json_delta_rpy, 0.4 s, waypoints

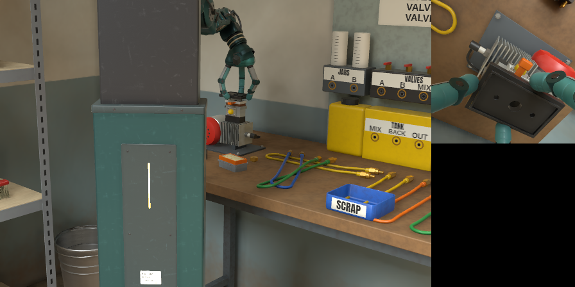R 540 -196 183, 0 1 -100, 61 79 1, 62, tips 0 -37 152, 35 20 152, -35 20 152. Base. Camera -1410 -169 505, 97 2 -24, 3 -100 1

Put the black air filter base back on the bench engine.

{"arm": {"position": {"x": 0.0, "y": -0.1, "z": -8.0}, "grip": 0.32, "thumb": {"thumb_x": 0.0, "thumb_y": 8.6, "thumb_z": -2.1}, "index": {"index_x": -16.0, "index_y": -5.0, "index_z": -4.0}, "middle": {"middle_x": 16.0, "middle_y": -6.0, "middle_z": -4.0}}, "base": {"forward": 0.3, "left": 0.0, "turn_left": 0.0}}
